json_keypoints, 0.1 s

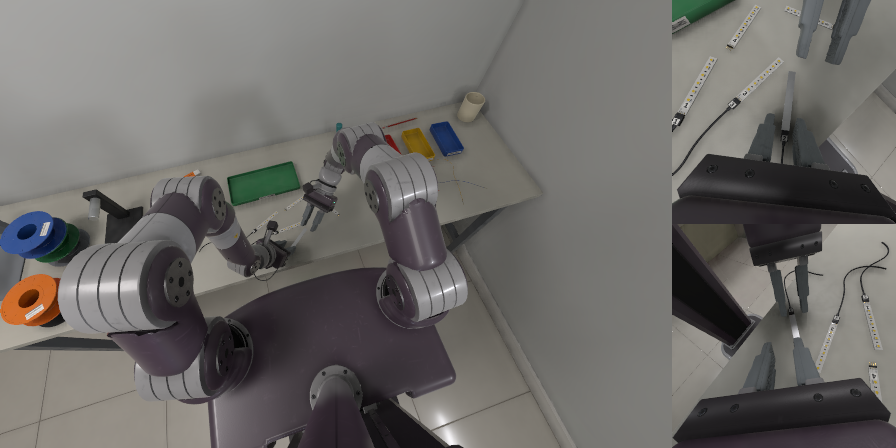R 395 -46 62, -49 56 -67, 76 65 0, 28. L 351 44 29, 37 -44 -82, -77 -64 0, 28. Camera 3 -18 850, 42 -13 -90, -29 -96 0
{"right": {"points": [453.7, -113.3, 141.8, 377.1, -61.2, 61.9, 413.5, -29.9, 61.8]}, "left": {"points": [307.0, 96.2, 127.3, 333.2, 28.2, 29.0, 369.8, 59.0, 29.1]}}

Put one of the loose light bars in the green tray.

{"right": {"points": [447.3, -134.9, 156.0, 370.3, -83.1, 76.1, 406.5, -51.7, 76.0]}, "left": {"points": [338.7, 88.3, 137.3, 361.6, 18.5, 39.5, 399.4, 47.6, 39.2]}}
